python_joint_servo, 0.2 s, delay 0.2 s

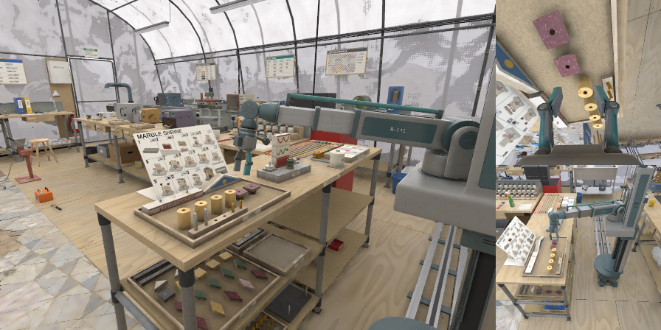R joints -29 96 107 108 8 -89 -46, 649 367 1000, 5 18 -98, -97 25 0, 56. Torso joints 661. Base. Camera -16 1086 1294, 64 -72 -27, -75 -66 0
arm.servo_j([-0.505, 1.679, 0.107, 0.108, 0.137, -1.546, -0.807])
arm.gripper.move(0.056)
torso.move(0.661)
base.move(0.000, 0.000, 0.000)

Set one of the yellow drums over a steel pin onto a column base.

arm.servo_j([-0.583, 1.645, 0.122, 0.122, 0.138, -1.495, -0.744])
